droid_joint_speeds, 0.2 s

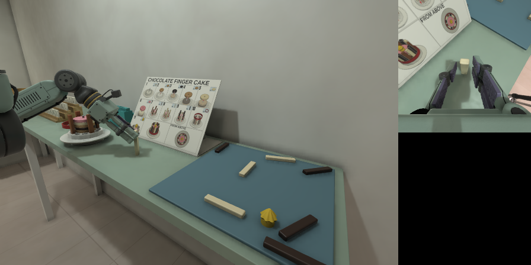R joints -87 73 69 140 74 73 13, 575 -42 82, 28 -64 -71, -91 -41 1, 34. Torso joints 618. Base. Camera 82 -474 295, 89 33 -32, 35 -94 2

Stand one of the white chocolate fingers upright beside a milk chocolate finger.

[0.81, 0.96, -0.30, 0.02, 0.31, 0.69, -2.11, 0.72, -0.003, 0.000, 0.000, 0.00]
